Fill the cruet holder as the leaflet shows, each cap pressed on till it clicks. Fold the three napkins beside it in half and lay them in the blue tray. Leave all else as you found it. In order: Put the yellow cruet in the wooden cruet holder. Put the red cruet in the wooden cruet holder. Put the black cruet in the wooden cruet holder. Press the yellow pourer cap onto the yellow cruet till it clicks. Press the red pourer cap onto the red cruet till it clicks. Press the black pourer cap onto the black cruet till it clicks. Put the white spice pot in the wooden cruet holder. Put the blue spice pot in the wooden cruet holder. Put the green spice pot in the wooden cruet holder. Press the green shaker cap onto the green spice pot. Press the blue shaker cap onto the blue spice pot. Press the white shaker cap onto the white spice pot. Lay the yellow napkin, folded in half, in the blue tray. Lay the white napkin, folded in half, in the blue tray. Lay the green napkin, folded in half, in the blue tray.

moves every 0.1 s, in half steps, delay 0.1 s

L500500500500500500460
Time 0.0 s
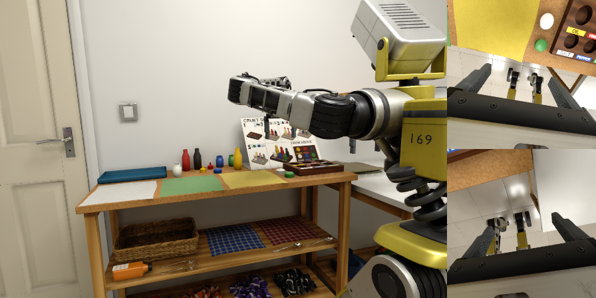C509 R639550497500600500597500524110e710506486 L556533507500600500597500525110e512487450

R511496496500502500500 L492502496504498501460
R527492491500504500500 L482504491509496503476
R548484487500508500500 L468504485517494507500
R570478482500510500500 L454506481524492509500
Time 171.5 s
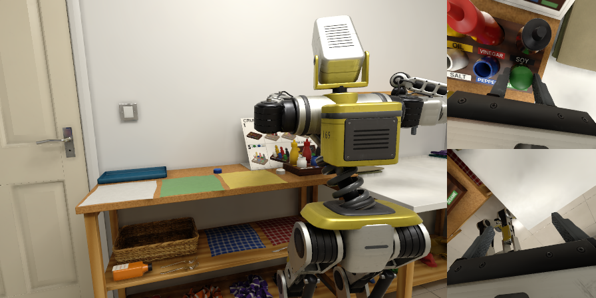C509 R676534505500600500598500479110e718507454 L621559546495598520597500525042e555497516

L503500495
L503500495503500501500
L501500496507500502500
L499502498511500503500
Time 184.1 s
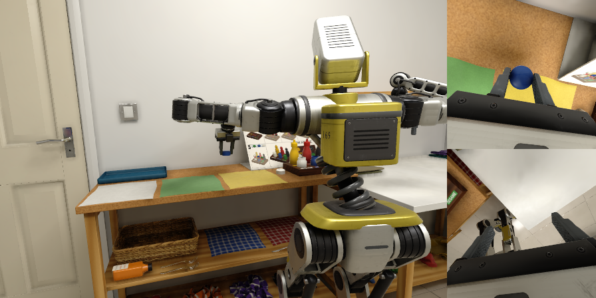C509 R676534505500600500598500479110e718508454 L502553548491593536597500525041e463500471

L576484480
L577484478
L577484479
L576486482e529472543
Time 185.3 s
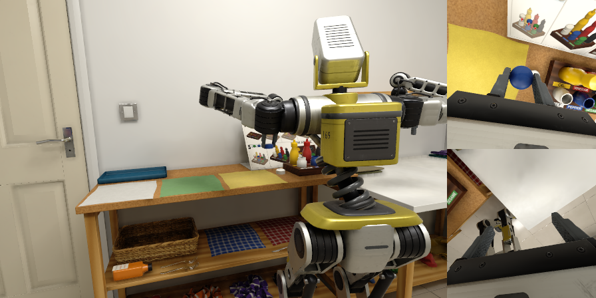C509 R676534505500600500598500479110e718508454 L552546538492595529597500525041e488486501

L582500493493500498500
L582502493492502496500
L582502493492502496500
L580502493491500499500
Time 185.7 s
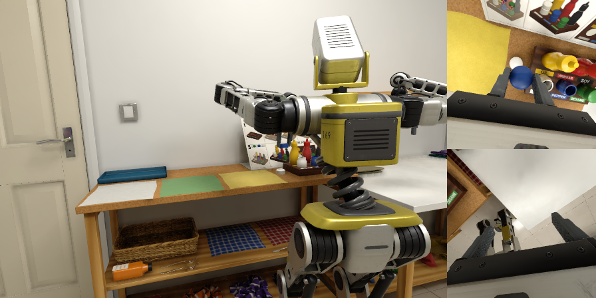C509 R676534505500600500598500479110e718508454 L570547537494597524597500524041e503485510

L581502497493500498500
L580504502495500497500e574498522
L580508508
L580508512
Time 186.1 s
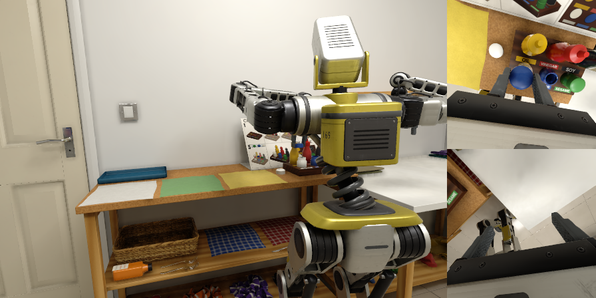C509 R676534505500600500598500479110e718507454 L587547537495598520597500525041e519485515

L578512515
L573516517
L553530515
L533540511
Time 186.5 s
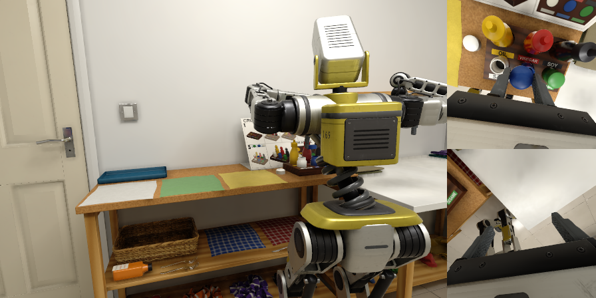C509 R676534505500600500598500479110e718507454 L602551541495598520597500525041e534488518

L515538508
L506528504
hold
L500504500
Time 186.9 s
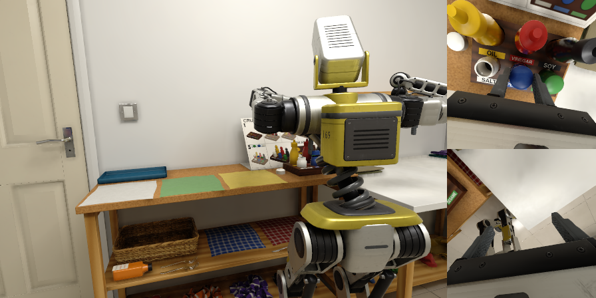C509 R676534505500600500598500479110e718507454 L604558542495598520597500525041e537492518

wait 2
L498502501
L498504501
L497504499
L499504498
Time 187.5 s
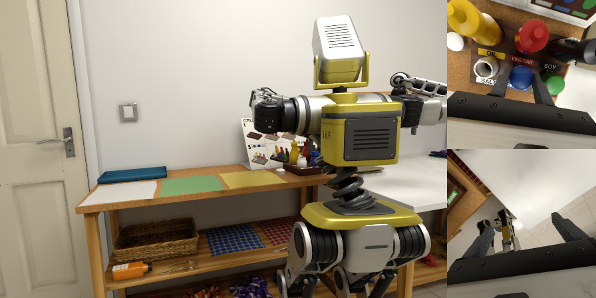C509 R676534505500600500598500479110e718507454 L604558542495598520597500525041e536492518

hold
L501502496
L501500496
L501500496501502502500
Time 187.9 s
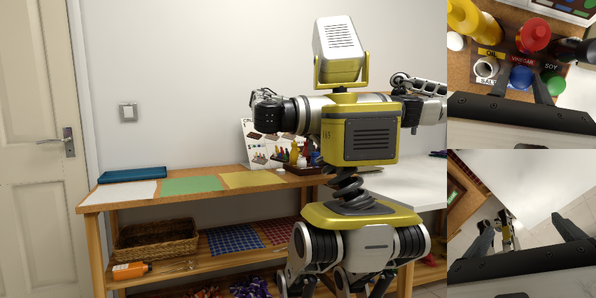C509 R676534505500600500598500479110e718507454 L604559541495598520597500525041e536492519

L501500496505502503500
L501500496509500501500
L501500497511500503500
L500502500511500503500
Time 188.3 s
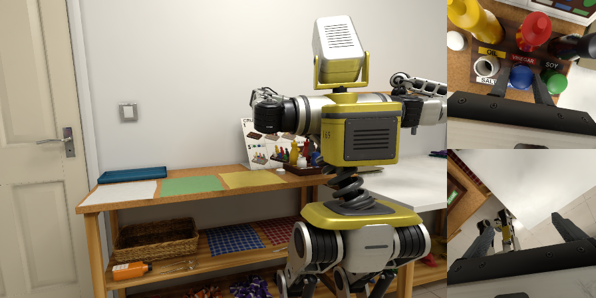C509 R676534505500600500598500479110e718507454 L604559540494597525597500524041e537491518

L500504500511500503500
L500504500513500502500
L500504500511500503500
L500504500507500502500
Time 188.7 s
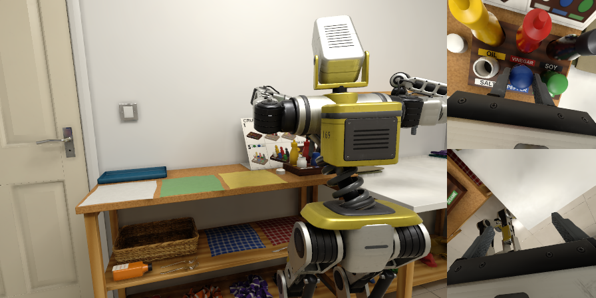C509 R676534505500600500598500479110e718507454 L604559540492594533597500524041e539490518

L501504502505500503500
L501506502
L500506500
L500506500
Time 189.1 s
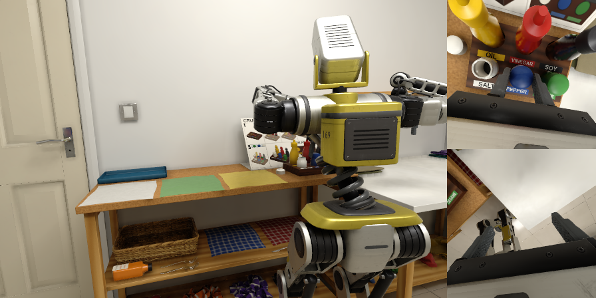C509 R676534505500600500598500479110e718507454 L604561541490593536597500524041e540490518

L500506500
L500508500
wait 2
L500510500
L500512500
L498516501
L498518501
